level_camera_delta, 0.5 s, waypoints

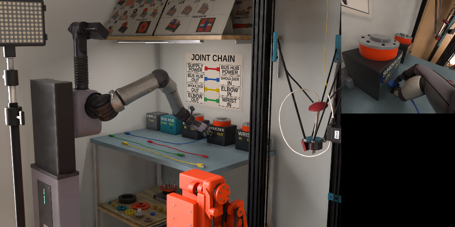R 194 496 2175, 43 81 40, 71 -3 -71, 2, tips 13 30 104, 13 52 105, 6 38 53, -8 36 47. Base. Camera 1401, 0 17 99, 100 0 0

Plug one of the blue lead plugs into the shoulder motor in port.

R507500513500504499498t504526487i505472485m500500500r500500500 B500500500
